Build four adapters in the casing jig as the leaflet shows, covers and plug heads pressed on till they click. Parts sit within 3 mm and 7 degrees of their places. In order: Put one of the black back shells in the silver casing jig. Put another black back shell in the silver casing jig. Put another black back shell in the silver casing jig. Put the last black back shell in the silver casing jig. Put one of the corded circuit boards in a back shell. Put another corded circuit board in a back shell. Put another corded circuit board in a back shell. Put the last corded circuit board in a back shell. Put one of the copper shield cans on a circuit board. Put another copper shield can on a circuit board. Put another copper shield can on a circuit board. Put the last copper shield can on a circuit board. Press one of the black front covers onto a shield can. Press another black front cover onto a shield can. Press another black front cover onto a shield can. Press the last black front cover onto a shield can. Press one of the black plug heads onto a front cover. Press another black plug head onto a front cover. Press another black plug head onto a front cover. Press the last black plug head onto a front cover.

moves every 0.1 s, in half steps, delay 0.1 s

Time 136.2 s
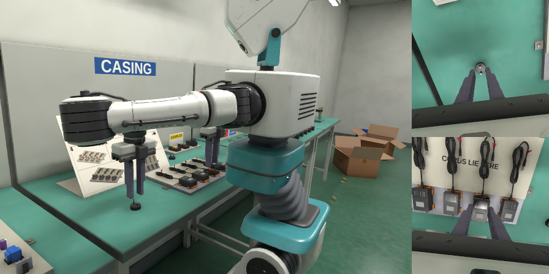C513 R512596516500600500559500580038e556510573 L449598441500600500563500578026e448523366

R500518500 L500528500
R500512500 L500526500
R500510500 L500522500
R500512500
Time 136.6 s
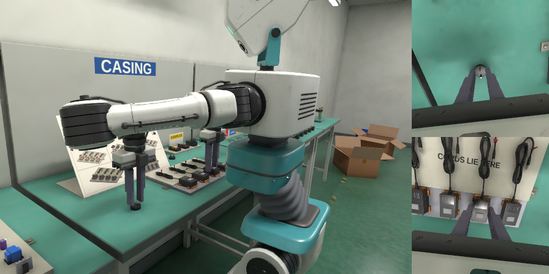C513 R512600516500600500559500580038e556513573 L449603441500600500562500578026e448525367

R501516499 L500502500
R501522499
R500526500
R500530500
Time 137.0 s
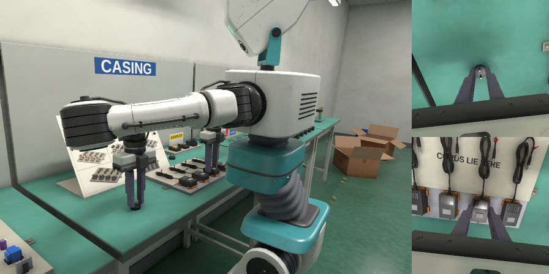C513 R512601516500600500559499581038e555513573 L449604441500600500562500578026e448526367

R500534500
hold
hold
R501518499499500499500
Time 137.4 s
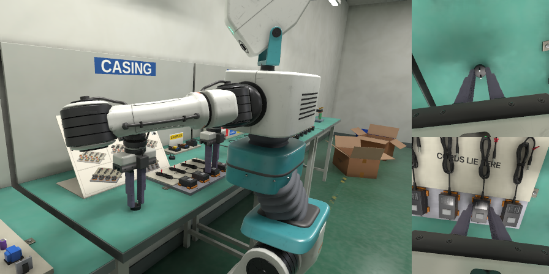C513 R511601516500600500559500581038e555514573 L449604441500600500563500578026e448526367

R501506499
R501504499
hold
hold
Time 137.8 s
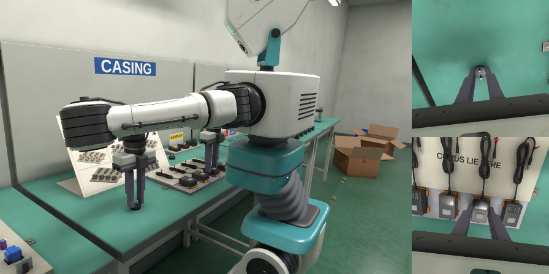C513 R511601516500600500559500581038e555514573 L449604441500600500562500578026e448526367

hold
R501504499500500500513 L500502500500500500474
hold
hold
R500504500499500499500 L500500500
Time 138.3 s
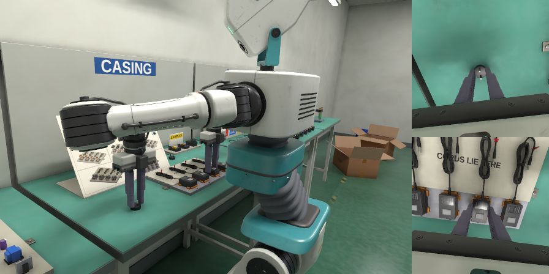C513 R511601516500600501559500581038e555514573 L449604441500600500563500578025e448526367

hold
hold
R503496500 L500496500
R503484500 L500482500
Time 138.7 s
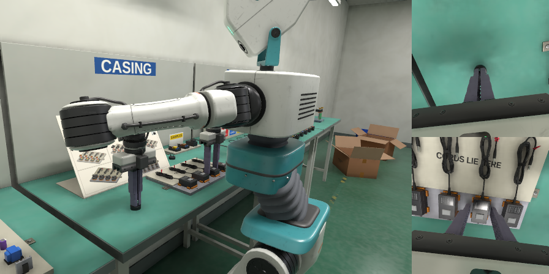C513 R511601516500600500559500581051e555514573 L449604441500600500563500578003e448526367

R501468501 L503462503500498500500
R504462504500496500500e508472500 L511438511500486500500
R509464511500490500500 L524424524500470500500
R526478528500474500500 L543442542500452500500
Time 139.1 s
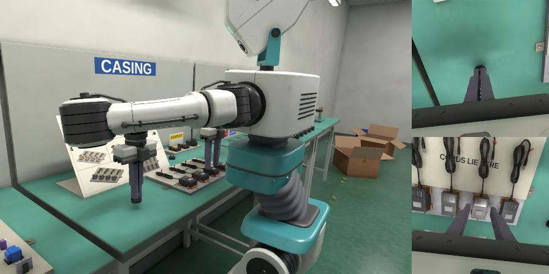C513 R512596516500600500558500581051e557510574 L450596442500600500559500581003e447524367

R546492548500458500500 L557472556500436500500
R563500567500444500500 L566492565500426500500
R576502580500434500500 L570498566500422497500
R580502584501430499500 L573500569501422499500
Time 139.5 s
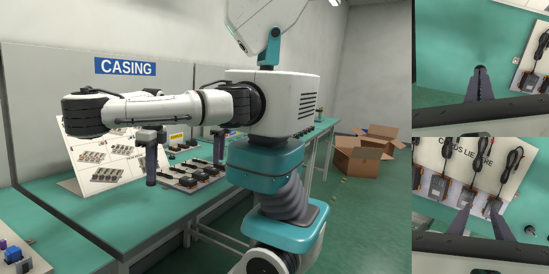C513 R521593526500600500533500595051e573509578 L461588453499600500519500598003e441523381

R581500586501430499500 L571500570501422499500
R583500587501428499500 L570502569501422499500e494506609
R581502586501428499500 L568500567501422499500e502500609
R574502579501434499500 L564500563500426500500
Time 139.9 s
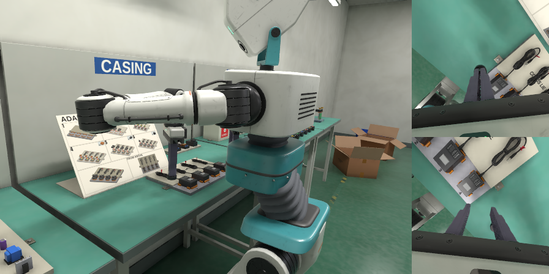C513 R539593544499600500480500598051e606514577 L477588468500600500462500592003e438525405

R564504569501442499500 L557500556501434499500
R544512549501456499500 L541500541503450500500
R527516529501472499500 L524500524503468500500
R513512513501486499500 L510500510500484500500
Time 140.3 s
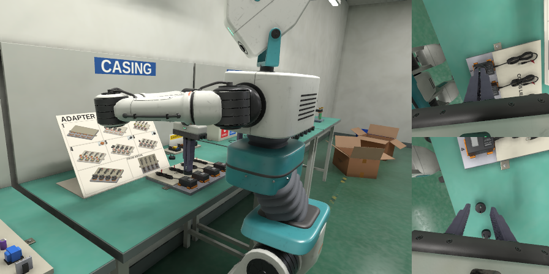C513 R552594559499600500442500581051e627519568 L489588480500600500423500564003e440526424

R504504504 L503500503
hold
hold
R499506499500506500500 L500518500
